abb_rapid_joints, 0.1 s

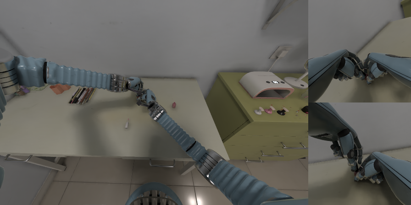R joints 35 9 -35 87 -11 -39 90, 637 112 23, 19 75 -64, 98 -18 8, 0, tips 18 73 128, 17 108 128, 7 65 80, -9 64 58, -22 62 51. L joints 92 61 -101 105 32 -43 89, 637 118 69, -1 0 -100, -98 20 1, 21, tips 16 -71 128, 26 -109 128, 7 -108 128, -9 -63 60, -21 -61 53. Torso joints 305. Camera 154 3 509, 67 2 -74, 3 -100 0
T_ROB_R: MoveAbsJ [35.0,9.0,-34.9,87.5,-11.1,-39.4,90.5], vmax, fine, tool0;
T_ROB_R: g_MoveTo 0.0;
T_ROB_R: Set_thumb [18.1,72.9,128.0];
T_ROB_R: Set_index [16.9,107.6,128.3];
T_ROB_R: Set_middle [6.5,64.6,80.0];
T_ROB_R: Set_ring [-9.4,64.0,57.9];
T_ROB_R: Set_little [-22.1,62.5,50.5];
T_ROB_L: MoveAbsJ [92.4,61.5,-101.0,105.2,31.8,-42.8,88.9], vmax, fine, tool0;
T_ROB_L: g_MoveTo 21.2;
T_ROB_L: Set_thumb [16.1,-70.8,127.5];
T_ROB_L: Set_index [26.0,-108.5,127.5];
T_ROB_L: Set_middle [6.6,-108.5,127.6];
T_ROB_L: Set_ring [-8.9,-63.0,60.0];
T_ROB_L: Set_little [-21.4,-60.9,53.3];
Set_torso [304.9];

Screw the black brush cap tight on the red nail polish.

T_ROB_R: MoveAbsJ [35.1,8.9,-34.9,87.1,-11.1,-39.3,90.6], vmax, fine, tool0;
T_ROB_R: Set_thumb [18.4,90.9,122.0];
T_ROB_R: Set_index [19.8,86.1,123.4];
T_ROB_R: Set_middle [7.3,64.2,76.0];
T_ROB_R: Set_ring [-9.6,64.4,57.9];
T_ROB_R: Set_little [-21.5,62.5,50.3];
T_ROB_L: MoveAbsJ [91.8,52.5,-97.2,104.0,34.6,-68.2,105.6], vmax, fine, tool0;
T_ROB_L: g_MoveTo 25.6;
T_ROB_L: Set_thumb [16.1,-69.1,127.4];
T_ROB_L: Set_index [26.0,-111.3,127.5];
T_ROB_L: Set_middle [6.6,-111.3,127.0];
T_ROB_L: Set_ring [-9.0,-63.2,66.0];
T_ROB_L: Set_little [-21.7,-60.9,57.4];
